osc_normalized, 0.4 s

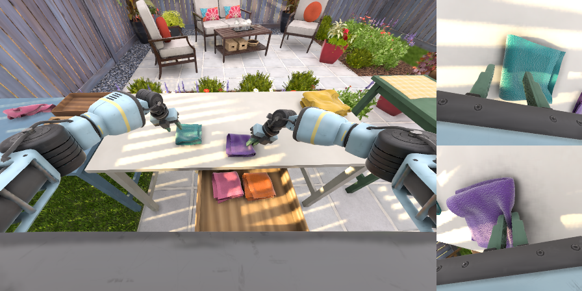R 616 -156 801, 13 45 -89, 4 -89 -45, 11. L 686 216 840, 27 -17 -95, 5 -98 19, 50. Base. Head 0 52. Camera 162 0 1361, 62 0 -78, 0 -100 0

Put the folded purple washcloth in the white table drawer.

[0.000, 0.006, 0.070, -0.036, -0.003, 0.001, 0.86, 0.000, 0.000, 0.000, 0.000, 0.000, 0.000, 0.10, 0.000, 0.000, 0.000, 0.000, 0.000]
